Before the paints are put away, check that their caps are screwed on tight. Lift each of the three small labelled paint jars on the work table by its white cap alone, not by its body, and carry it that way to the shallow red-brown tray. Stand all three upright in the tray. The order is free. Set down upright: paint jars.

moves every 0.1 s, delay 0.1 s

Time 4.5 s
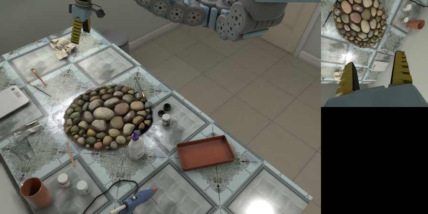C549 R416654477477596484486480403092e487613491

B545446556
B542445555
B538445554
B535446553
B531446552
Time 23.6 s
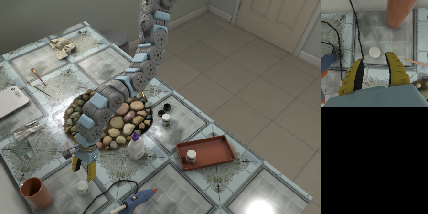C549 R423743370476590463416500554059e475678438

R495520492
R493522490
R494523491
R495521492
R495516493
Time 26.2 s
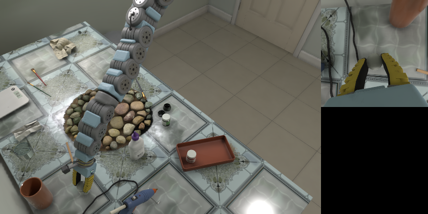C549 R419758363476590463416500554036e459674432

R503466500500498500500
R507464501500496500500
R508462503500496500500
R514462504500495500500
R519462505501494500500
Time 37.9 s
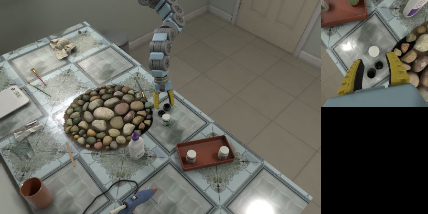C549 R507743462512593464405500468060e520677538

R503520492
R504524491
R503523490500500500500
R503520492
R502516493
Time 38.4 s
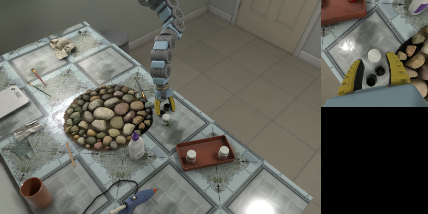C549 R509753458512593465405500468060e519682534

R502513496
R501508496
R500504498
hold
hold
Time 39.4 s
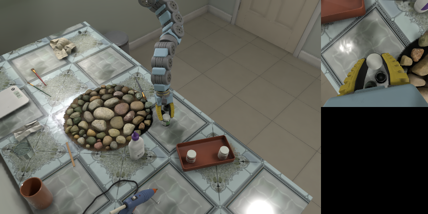C549 R510759455512593464405500468037e519686532

hold
hold
hold
hold
R502489499
R504475496500499500500
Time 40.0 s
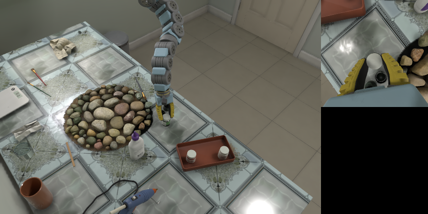C549 R510758455512593464405500468037e519686532

R510465488500498500500
R518463482501497500500
R528469475501497500500
R534477468500496500500e516486471
R536486466500495500500
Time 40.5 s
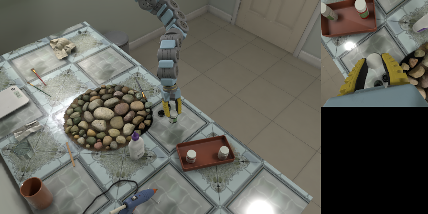C549 R520741446513593465407500464036e523677525

R537492464500495499500
R537496464499495499500
R537498464499495499500
R538501465500495499500
R537502464500496499500
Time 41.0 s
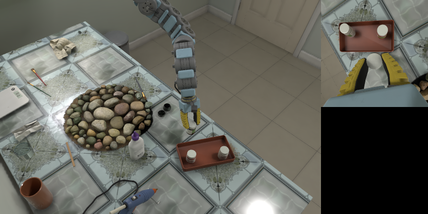C549 R540738425516593467410499456036e529674507

R534503469500496498500
R528505475500497498500
R519507482499498499500
R511508490500498499500
R505505496
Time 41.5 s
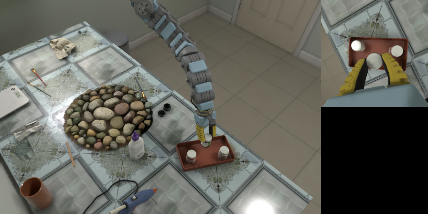C549 R555741411518593468413499451036e527672486

hold
hold
hold
R499511500
R498522500
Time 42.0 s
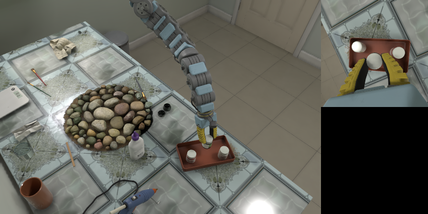C549 R556743410518593468413500450036e526673485

R497525500
R497524500
R497521500
R498516499
R498512499
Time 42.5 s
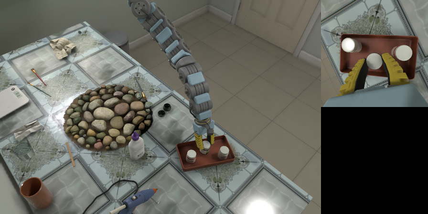C549 R555756411518593468413500450036e522678482

R498508499
R499504499
hold
hold
R499503501500500500526
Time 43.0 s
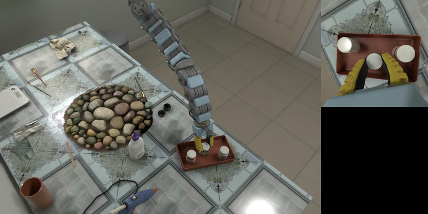C549 R554757410519593468413500450037e521679481

hold
hold
hold
hold
hold
hold
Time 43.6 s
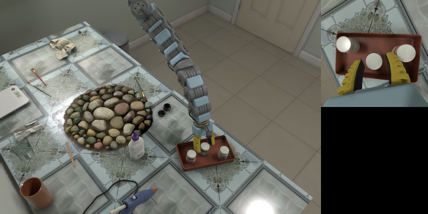C549 R554758410519593468413500450059e521679481

hold
R500487501
R499474503
R497464506
R494459510e518481522
R493460513
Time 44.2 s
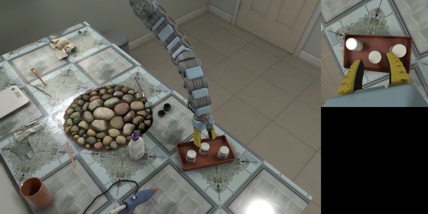C549 R553746412519593467413500450059e525676487

R492465514
R493475513
R495483509
R497491505
hold
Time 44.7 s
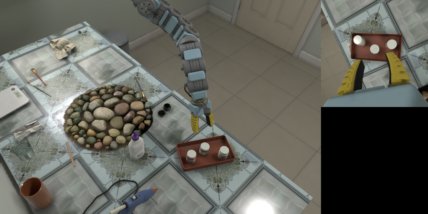C549 R549730419519593467413500450059e532668497

hold
R499500500
hold
R500500500
hold
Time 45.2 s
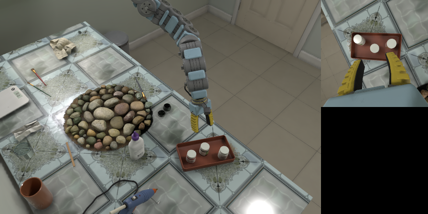C549 R549730419519593468413500450059e532668497

hold
hold
hold
hold
hold
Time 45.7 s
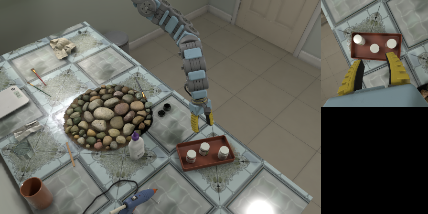C549 R549730419519593468413500450059e532668497

done
